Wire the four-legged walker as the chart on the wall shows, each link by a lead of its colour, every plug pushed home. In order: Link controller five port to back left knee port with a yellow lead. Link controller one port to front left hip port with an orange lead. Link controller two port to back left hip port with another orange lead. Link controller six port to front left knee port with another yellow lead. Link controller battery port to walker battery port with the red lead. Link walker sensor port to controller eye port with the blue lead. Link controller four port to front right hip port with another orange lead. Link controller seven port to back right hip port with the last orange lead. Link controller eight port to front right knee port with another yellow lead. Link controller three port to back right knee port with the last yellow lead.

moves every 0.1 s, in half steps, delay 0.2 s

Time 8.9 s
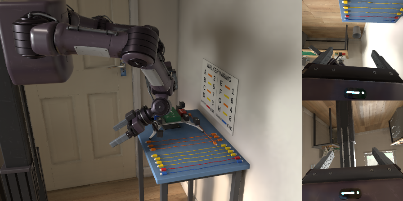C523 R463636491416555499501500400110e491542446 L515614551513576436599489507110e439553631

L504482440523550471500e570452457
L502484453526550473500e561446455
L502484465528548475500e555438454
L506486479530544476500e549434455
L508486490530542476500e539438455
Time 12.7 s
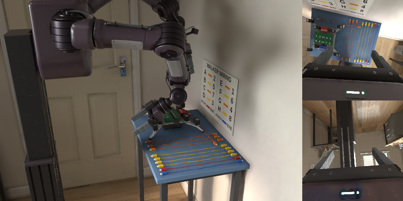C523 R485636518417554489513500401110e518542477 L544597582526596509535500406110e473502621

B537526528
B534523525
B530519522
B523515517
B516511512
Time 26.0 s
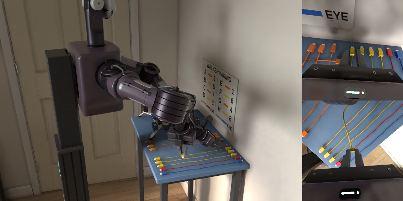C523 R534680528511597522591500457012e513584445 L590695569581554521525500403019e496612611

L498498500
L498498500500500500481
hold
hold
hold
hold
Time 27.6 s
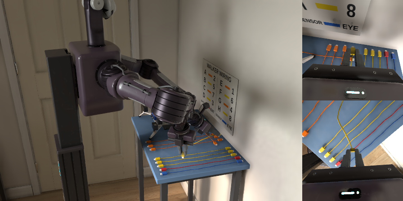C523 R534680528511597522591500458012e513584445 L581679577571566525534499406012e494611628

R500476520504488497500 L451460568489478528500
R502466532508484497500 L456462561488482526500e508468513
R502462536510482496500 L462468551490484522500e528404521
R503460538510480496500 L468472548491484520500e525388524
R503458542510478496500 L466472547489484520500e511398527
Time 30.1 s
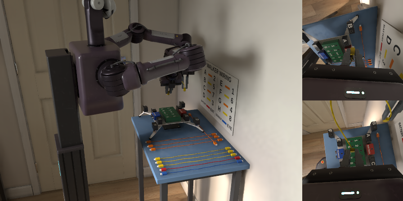C523 R523648635491586551598501517012e538571527 L550655663499595470600500497012e479571661

R495572527506496499500e492542534 L492548512475474496500
R495570517504496499500 L492546512477476496500
R494558513502496500500 L492536510481480497500
R497540509502496500500 L494524503487486496500
R500518500 L494512499493494497500
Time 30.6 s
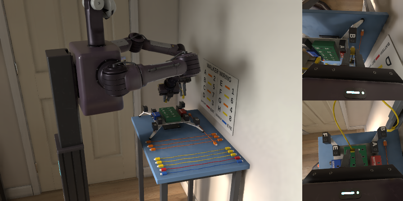C523 R521666644488584553597500522012e536582536 L549668667510586449598500520012e476584666

hold
L497496494
hold
hold
R498500498
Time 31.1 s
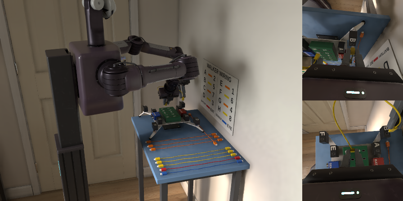C523 R521669645488584553597499523012e536584537 L549670668512584447597500522012e475586666

R498498498 L497498492
L496498489
R500496498
hold
hold
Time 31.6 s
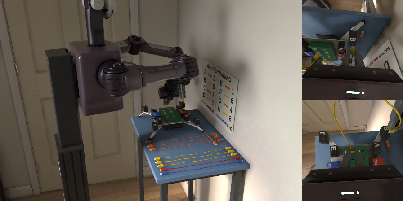C523 R521669645488584553597499523012e535584537 L549670667512584447597500522012e475586667

hold
R497502496 L495500495
R495506497 L495504495
R495510497 L495508495500498500500
R495512495500502500500 L495510495
R497514494 L495512495
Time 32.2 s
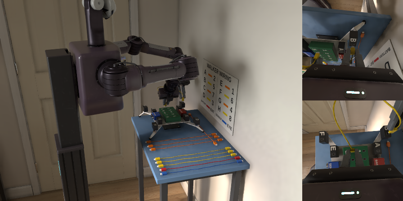C523 R521670645488584553597499523012e535585537 L549671667512584447597500523012e475587667

R499514496 L495512495
R499512496 L495512495
R499516496 L495514495
R499518496 L497516494
R499516496 L497516494
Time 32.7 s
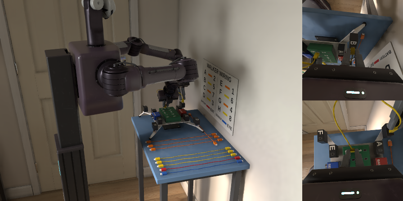C523 R520673645488583554597499522012e535587537 L549673667513584447597499523012e475589667

hold
hold
hold
R500504498 L497504494
R498498498 L495496495
R498496498
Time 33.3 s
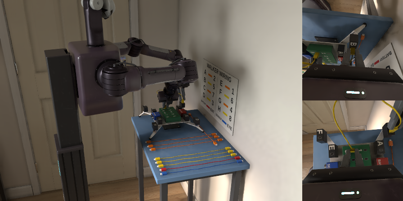C523 R520674645488583554597499522012e535588537 L549674667513584447597500523012e475589666

hold
hold
hold
R498496498500500500514 L497496494500500500514
R498496498500500500507 L497496494500500500507
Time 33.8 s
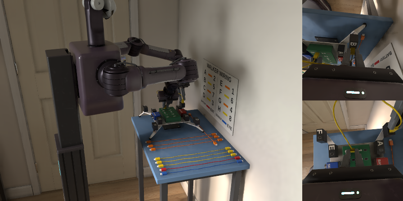C523 R520674645488584553597500522012e535587538 L549674667513584447597500523012e475589667

hold
hold
hold
R499500496 L495498497
hold
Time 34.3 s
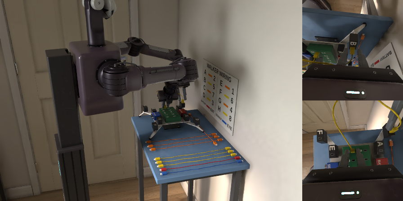C523 R520673645488584553597500522019e535587538 L549674667513584447597500523024e475588667

hold
R499496494 L495496497
R500486488e503492495 L492486503
R503472481e508480486 L492470512
R507452468e515470469 L488448526
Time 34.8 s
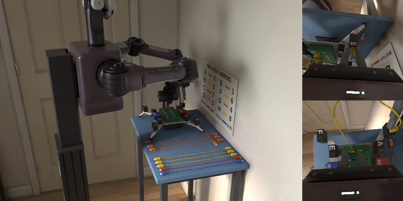C523 R520672644488584553597500522019e536586537 L548673668513584447597500523019e475588667

R508434456e517462456 L486430535
R511420449498500500500e512450455 L489412530508500501500
R510416443494500499500e508444454 L491402518517500503500
R508414440487504498500e501440461 L491396506521500506500e494420489
R505424434483508497500 L493398497528502509500
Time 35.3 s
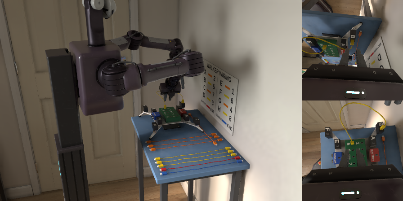C523 R523654633489585551598500522019e539574525 L547653676512587452597499523019e474575667

R496456434479516496500 L496412487530510507500
R491490435475522496500 L498432478527518505500
R489510439475526498500 L500458476525526506500e521452456
R488518443477528498500 L502478475521532502500e519462460
R486520444478528500500 L499492472516532501500
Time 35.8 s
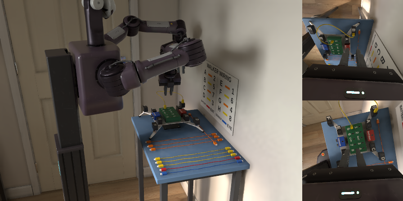C523 R522645615498594535600500505019e538563520 L546631674503597476599499510019e473556660

R484520444476528502500 L497498470516532499500
R482520444476528502500e495494515 L499500470516534499500
R484520442478528504500e494494513 L501502471514534498500
R486520442478528504500e494490511 L501504471514534498500
R486520444479526506500e492488512 L501502469513534496500
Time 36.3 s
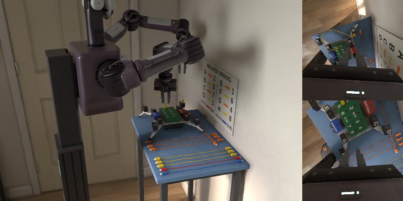C523 R518651600503599513598500478019e537561523 L547631667498600491598500478019e473550656

R486520444477526508500e495494509 L499500470513534494500
R486518444479528508500e498496502 L499500472513532494500
R484520446479528510500e498496502 L499502474513532494500e496498503
R485522450480528512500e501506504 L499504472513534492500e496508511
R484524458480526512500 L501502471513534492500e492504510
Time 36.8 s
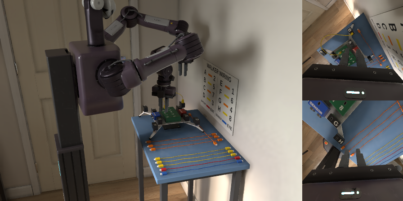C523 R514657585496600493588500453019e535559524 L547632659503600504585500448019e471546656

R484524466480526514500 L499502474511532492500
R483524475480526516500e501518516 L499500474510532490500e490504512
R482526481480526516500e496512521 L501500471510534488500e489508516
R482526489482524515500e500522522 L499502474508534488500e488504514
R481528493483524517503e504534522 L497502474508532488500e488506514
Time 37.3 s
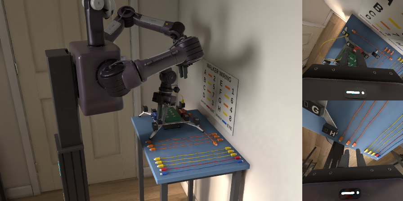C523 R510664577479595477573500432019e536564527 L548633652515598512564500423019e466546660

R481530497483526519500 L500502478506526491500e490508514
R482530503485524521500 L499502484503518493500
R483530505485524521500 L500500490502510498500
R481532505485524521500 L499498494
R479532506488524522500
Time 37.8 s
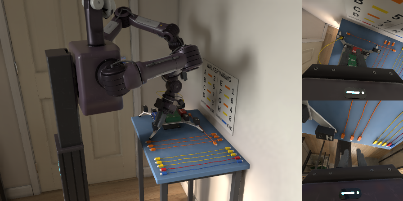C523 R505672577455584470555500417022e537575532 L548634648524596512546500411019e463547663

R481530505490524522500
R481530505490524522500
R481530507490524524503
R481530507492524524500
R481530505494524523500
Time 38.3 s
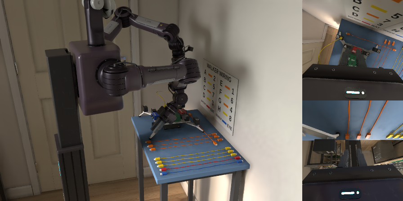C523 R500681580431568475534500406022e536590535 L548634648524596512546500411019e463547663

R484524503495520519500
R488518500497514515500
hold
hold
R498498498
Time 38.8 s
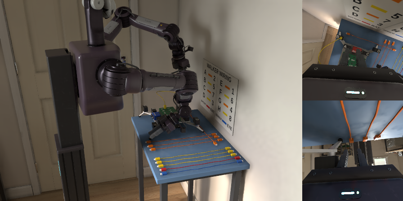C523 R497687582418555484519500402025e535600535 L548634648524596512546500411019e463547663

hold
hold
hold
L500498498
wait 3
R497504496500502500494
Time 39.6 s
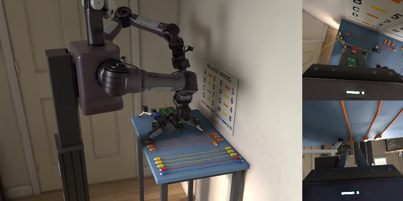C523 R497687582418555483520500402025e535600535 L548634648524596512546500411019e463547663

R497508496500506500500
R497512496500508500500
R495516497500508502500
R495518497500508502500
R495516497500508500500
R495514497
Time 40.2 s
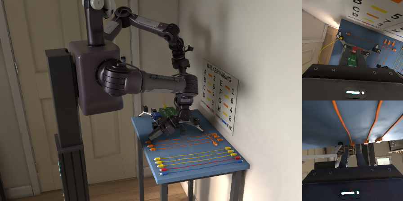C523 R496691582417554488514500401019e535604532 L548634648524596512546500411019e463547663

R497514496500502500500
R498512498500502500500
R498508498
hold
hold
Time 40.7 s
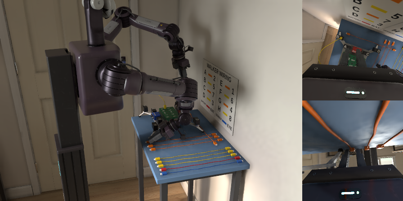C523 R496695582416554491510499401019e535606531 L548634648524596512546500411019e463547663

R497498496502500500481
hold
R498500498500500500500
hold
hold
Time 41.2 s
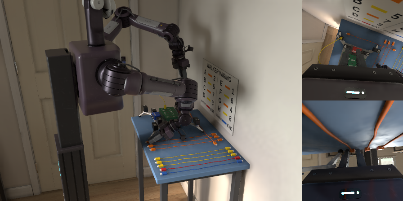C523 R496695582416554492510500401019e535607531 L548634648524596512546500411019e463547663

hold
R499496494
R499484494
R499470494500498498500
R506462489500492490500
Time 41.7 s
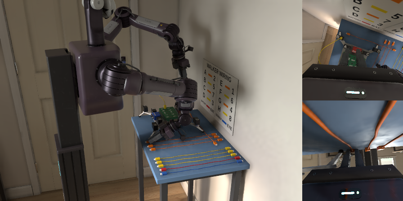C523 R496695581416554491510500401012e535606530 L548634648524596512546500411019e463547663

R514462485503484483500
R517472483504480479500
R517484483506478475500
R519490482508476474500
R519490482508474474500
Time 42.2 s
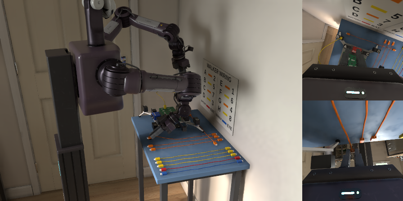C523 R500686578427566483522500403012e538596528 L548633648524596512546500411019e463547663

R519490482510474476500
R519490482512476476500
R519490482512476476500e501462494
R519490482512476476500e505462493
R521490482514476477500e502464487
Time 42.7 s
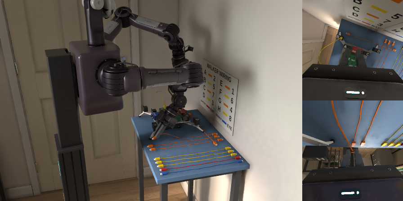C523 R505684574450583475545500411012e539585527 L548634648524596512546500411019e463547663

R521490482517476479500e503464481 L501500496502500498500
R519492482517476479500 L511510480503500493500
R519492482517476479500 L522522462506500489503
R521494480517476481500 L537534443509500484500
R523494480519476480500 L546544429511500480500
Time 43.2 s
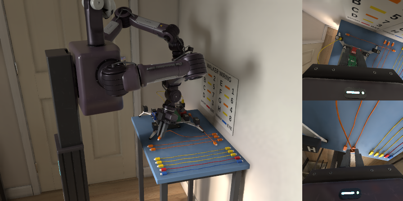C523 R511682570475595479565500424012e540576521 L550635645528595514546499411019e465548662

R523494480521476482500 L547548423513500479500
R521496480522476484500 L547546423512502478500e566524448
R521496480522476484500 L548546425510502478500e567528440
R519496480522476484500 L548548427510500478500e565536434
R521496482522476486500 L548548427510500478500
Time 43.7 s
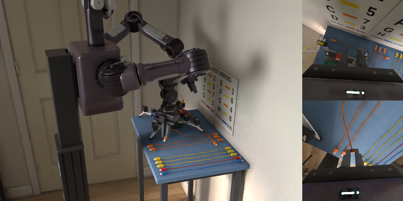C523 R518681565496600495581501441012e541571508 L563648626545586523545500411022e482554649

R521498482522476488500 L546548429512500478503
R521498482525476490500e492520406 L543554435512500478500
R521498482525476490500e484542387 L539560444512502478500e544574437
R521498480525476492500e473552379 L535566457510502478500e532598462
R519498482525476492500e460544387 L527572471510500478500e520610476
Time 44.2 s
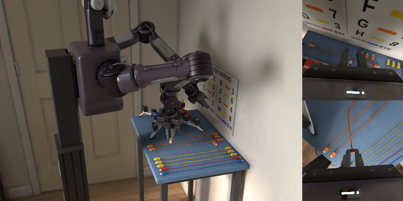C523 R524680560507598518592501462012e539574484 L576663606561573531545500411024e497569629

R516498489519480493500e460536412 L521576482511500480500e510608476
R511498492513486496500e467530439 L518572487509500482500e502598477
R505500495508492499500e480518467 L513558494508500486500e497578482
L508540497504500489500e496552487
L504520501503500493500e497528494
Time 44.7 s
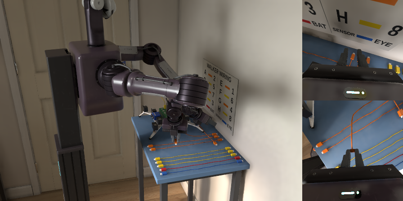C523 R529680555508593536598500479012e529583462 L583683598573558537545500411025e499596623

hold
hold
L496498503
hold
hold
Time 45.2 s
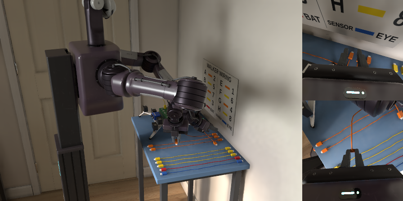C523 R529680555507593537598500479012e529583462 L585687598575554538545500411025e499599622

R496498503 L497500505
L495500507
R496500503
hold
hold
L498498500500500500497
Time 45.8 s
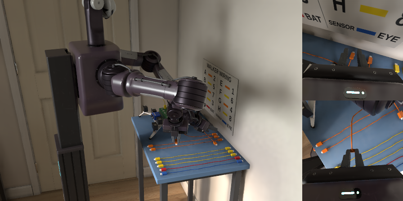C523 R529680556507593537598500479012e529583463 L584687599575554538545500411025e499599623

L498502500
L496506501e497514505
L496512501e496518503
L498514500e496520499
L498516498e497516494
L496516501
